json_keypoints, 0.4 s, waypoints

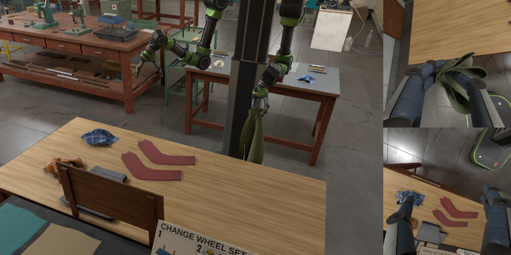R 426 -506 1143, 0 0 -100, -46 89 0, 126, tips 0 -75 146, 12 74 146, -12 74 147. L 469 187 1059, 61 22 -76, -12 -92 -37, 0, tips 0 3 143, 12 -11 147, -12 -10 148. Base. Camera 1917 335 1832, -80 -30 -53, -37 93 3
{"right": {"points": [426.0, -505.8, 1262.6, 459.9, -570.5, 1142.7, 392.2, -441.1, 1142.6], "thumb": [0.0, -74.8, 145.6], "index": [11.5, 74.1, 146.4], "middle": [-11.5, 74.0, 146.6]}, "left": {"points": [395.1, 160.5, 1150.3, 467.6, 177.8, 1055.7, 470.0, 196.2, 1063.0], "thumb": [0.0, 2.8, 143.4], "index": [11.5, -10.9, 146.7], "middle": [-11.5, -9.9, 147.7]}, "base": [0.0, 0.0, 0.000]}

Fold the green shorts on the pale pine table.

{"right": {"points": [425.7, -505.8, 1262.7, 459.6, -570.7, 1142.7, 391.9, -441.2, 1142.6], "thumb": [0.0, -75.0, 146.1], "index": [11.5, 74.0, 146.5], "middle": [-11.5, 74.3, 146.5]}, "left": {"points": [409.8, 188.9, 1160.3, 464.8, 204.2, 1054.3, 463.5, 223.8, 1058.3], "thumb": [0.0, -21.8, 126.7], "index": [11.5, 12.6, 134.5], "middle": [-11.5, 16.2, 133.6]}, "base": [0.0, 0.2, 0.000]}
